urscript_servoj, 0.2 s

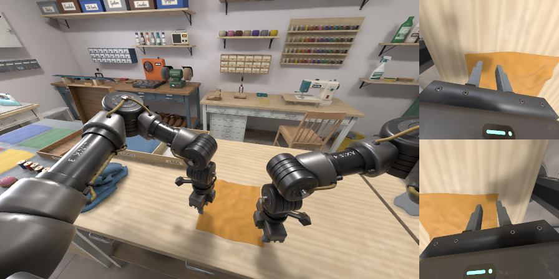R joints 100 14 -110 127 -70 -2 98, 385 -109 915, 0 0 -100, -97 -23 0, 30. L joints 101 16 -111 119 -69 1 89, 427 115 915, 0 0 -100, 98 -22 0, 30. Torso joints 737. Base. Camera 136 20 1451, 80 19 -57, 23 -97 0
servoj([1.7528, 0.2406, -1.9140, 2.2182, -1.2260, -0.0344, 1.7077]) # right
rq_move(185) # right
servoj([1.7657, 0.2715, -1.9424, 2.0745, -1.2027, 0.0175, 1.5511]) # left
rq_move(186) # left
set_torso([0.737])
set_base([0.000, 0.000, 0.0000])

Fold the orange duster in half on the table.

servoj([1.7757, 0.2250, -1.8947, 2.2321, -1.2303, -0.0081, 1.5741]) # right
rq_move(162) # right
servoj([1.7897, 0.2577, -1.9421, 1.9684, -1.2020, 0.0789, 1.3001]) # left
rq_move(163) # left
set_base([0.000, 0.000, 0.0004])
